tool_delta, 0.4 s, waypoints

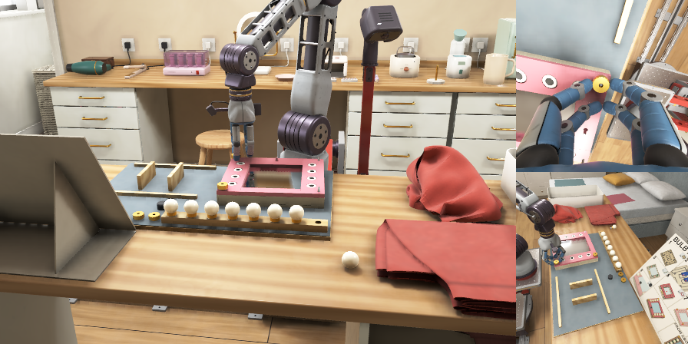R -51 447 1268, 0 100 1, -13 -1 99, 23, tips 19 -20 148, 18 19 147, -18 8 143, -18 -8 143. Base. Camera 1314, -1 37 93, 100 2 0

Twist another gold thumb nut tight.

R508514500500501394505t500497499i500503499m500512503r500487503 B500500500
